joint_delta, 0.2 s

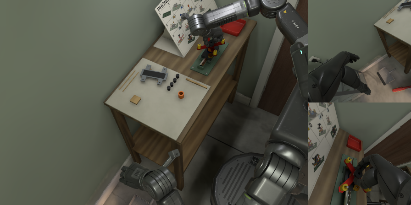R joints 115 32 -120 79 89 -108 147, 533 -319 921, -1 -4 -100, -30 -95 4, 27, tips 16 26 124, 24 68 125, 6 68 125, -10 41 66, -21 39 60. L joints 16 65 25 122 69 -98 19, 396 429 987, 0 0 -100, -100 0 0, 96, tips 15 12 123, 21 -106 124, 4 -106 125, -13 -107 122, -28 -104 102. Torso joints 229. Base. Camera 114 592 1926, 38 -40 -84, -82 -57 -10

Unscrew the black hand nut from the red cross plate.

R556574470672369617314481t501515495i499494498m500494497r500500497l501500497 L503503500501503498502500 T498 B500500500
